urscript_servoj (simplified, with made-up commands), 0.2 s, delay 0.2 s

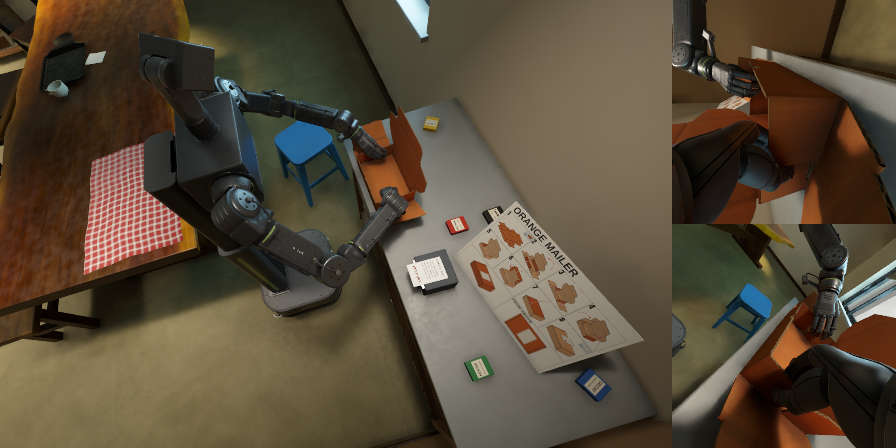R joints 36 33 -49 85 75 -62 -62, 509 -110 45, 13 0 -99, 4 100 0, 0, tips 15 38 102, 17 48 102, 3 48 101, -10 64 102, -23 66 91. L joints 25 37 -46 91 59 -32 -76, 556 129 40, 68 2 -74, -3 100 -1, 0, tips 13 -38 102, 19 -49 103, 4 -48 100, -10 -64 102, -23 -66 92. Torso joints 832. Base. Camera 305 -661 1119, -1 45 -89, 95 -27 -14
right: servoj([0.6290, 0.5744, -0.8567, 1.4772, 1.3058, -1.0894, -1.0833])
right: rq_move(255)
right: set_thumb([0.015, 0.038, 0.102])
right: set_index([0.017, 0.048, 0.102])
right: set_middle([0.003, 0.048, 0.101])
right: set_ring([-0.010, 0.064, 0.102])
right: set_little([-0.023, 0.066, 0.091])
left: servoj([0.4379, 0.6417, -0.8077, 1.5846, 1.0256, -0.5600, -1.3233])
left: rq_move(255)
left: set_thumb([0.013, -0.038, 0.102])
left: set_index([0.019, -0.049, 0.103])
left: set_middle([0.004, -0.048, 0.100])
left: set_ring([-0.010, -0.064, 0.102])
left: set_little([-0.023, -0.066, 0.092])
set_torso([0.832])
set_base([0.000, 0.000, 0.0000])

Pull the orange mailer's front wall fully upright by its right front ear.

right: servoj([0.6271, 0.5739, -0.8573, 1.4762, 1.3022, -1.0852, -1.0830])
right: set_thumb([0.016, 0.056, 0.093])
right: set_index([0.017, 0.039, 0.098])
right: set_middle([0.004, 0.041, 0.096])
left: servoj([0.3230, 0.6388, -0.7965, 1.5931, 0.8781, -0.2963, -1.4068])
left: set_thumb([0.017, -0.056, 0.093])
left: set_index([0.017, -0.040, 0.099])
left: set_middle([0.004, -0.042, 0.096])
left: set_little([-0.024, -0.066, 0.091])
set_base([0.000, 0.000, 0.0001])
